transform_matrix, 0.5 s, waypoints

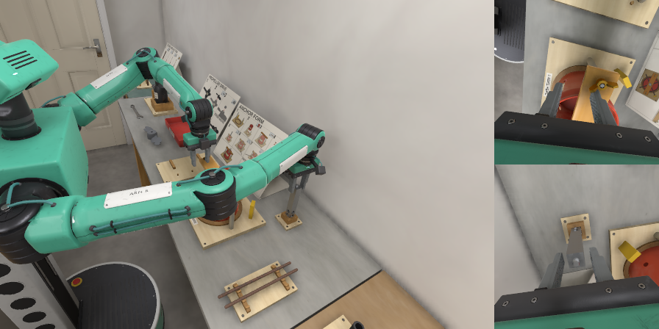R 817 -201 182, 1 0 -100, -99 -10 -1, 42. L 528 37 197, 0 0 -100, 99 17 0, 45. Base. Camera 321 -752 768, 37 72 -58, 91 -40 8
right matrix: 0.103 -0.995 0.007 0.817 -0.995 -0.103 0.003 -0.201 -0.002 -0.008 -1.000 0.182; gripper: 0.042
left matrix: -0.166 0.986 -0.002 0.528 0.986 0.166 -0.001 0.037 0.000 -0.002 -1.000 0.197; gripper: 0.045
base: 0.000 0.000 0.000

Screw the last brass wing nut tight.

right matrix: 0.103 -0.995 0.010 0.816 -0.995 -0.103 0.002 -0.200 -0.001 -0.010 -1.000 0.182
left matrix: -0.166 0.986 -0.005 0.537 0.986 0.166 -0.002 0.076 -0.002 -0.005 -1.000 0.196; gripper: 0.044
